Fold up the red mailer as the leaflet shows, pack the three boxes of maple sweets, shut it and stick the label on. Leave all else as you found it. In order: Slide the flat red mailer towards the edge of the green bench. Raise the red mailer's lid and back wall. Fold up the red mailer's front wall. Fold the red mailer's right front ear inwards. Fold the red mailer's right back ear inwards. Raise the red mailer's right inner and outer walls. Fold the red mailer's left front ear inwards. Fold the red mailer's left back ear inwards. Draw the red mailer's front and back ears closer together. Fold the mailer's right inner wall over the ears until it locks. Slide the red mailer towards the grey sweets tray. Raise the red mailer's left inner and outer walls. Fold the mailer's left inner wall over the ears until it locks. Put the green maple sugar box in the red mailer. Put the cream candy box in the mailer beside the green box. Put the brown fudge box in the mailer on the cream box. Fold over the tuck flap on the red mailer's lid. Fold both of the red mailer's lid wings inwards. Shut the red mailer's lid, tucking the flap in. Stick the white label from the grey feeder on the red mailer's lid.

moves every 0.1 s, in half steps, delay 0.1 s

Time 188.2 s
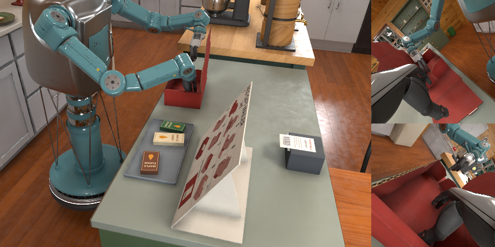C533 R514676582519598498516499599073t513503624i522592625m504592625e439641536 L516664650498599486516515598041t515496624i516423608m506456575e463636708

Rt501506501 L505526519t501489484
Ri501502500 L506528518t500491492i500503499
Rt503503500 L504530515t500492503i502510497m500500497
L502530510t499502500i500500499m500500499
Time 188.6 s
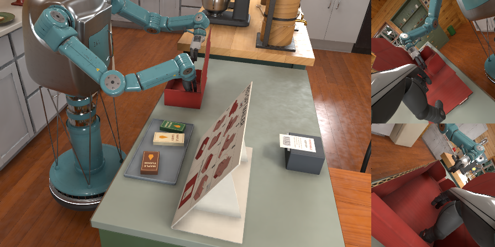C533 R514676583519598499515498599071t512506625i522592626m504592625e439641536 L517669654498599486515514598029t516484610i516424608m506456575e461637709

R498528499t504501500i500502499 L503530508t499500498i500501500
Rt504500500 L504528506t500502494i499494502m500500502
Rt505500500 L503524503t500500495m500500501
Rt506499501i500503500 L504522502i500497500
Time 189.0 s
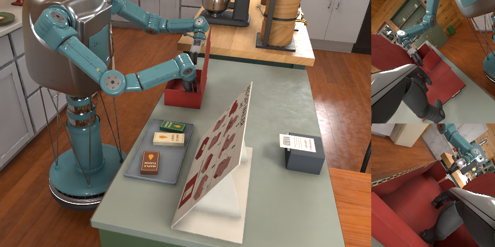C533 R514676583519598499515498599071t512505624i521591625m504592625e439641536 L517674656498599486515514598027t515483610i516426607m506456574e460639709

L504518502
Rt507498501 L502514501
hold
Rt508497500
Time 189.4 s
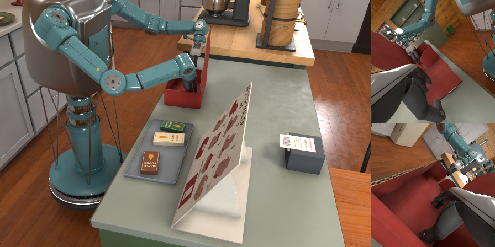C533 R514676583519598499515498599072t513505625i521592625m504592625e439641536 L517678656498599486515514598028t516483607i516423607m506456574e460640709

hold
Rt508496500
Rt509496500
Rt509496500
Rt509495500i500504500 L502500501
Rt510495500
Rt510494500
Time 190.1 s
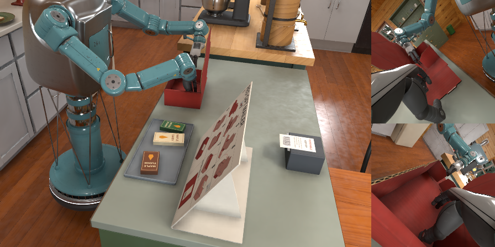C533 R514676583519598499514498599073t513504624i521592626m504592625e439641536 L517678656498599486515514598028t516483607i516423607m506456574e460640709

hold
hold
Ri500501500
hold
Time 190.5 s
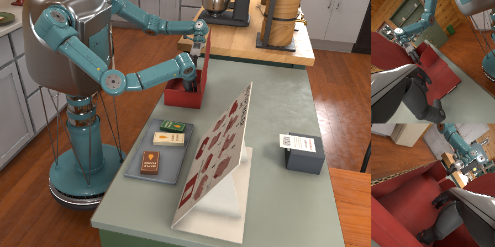C533 R514676583519598498514499599078t517500625i521594626m504592625e439641537 L517678656498599486515514598028t516483607i516423607m506456574e460640709

L503508499
Rt505500500i501500500 L505514498
Rt504502500i501499500 L506518496
Rt502503500 L506516496500502500500
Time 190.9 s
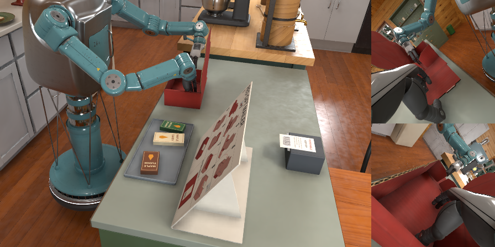C533 R514676583519598498515499599081t519497624i521594625m504592625e439641537 L517680656498599486515514598028t516483607i516423607m506456574e460640708

Rt501504500i501498500 L502512490
Rt500505501 L501506483
Rt500506501i501497500 L499494482
Rt499507501i501496500 L499482487
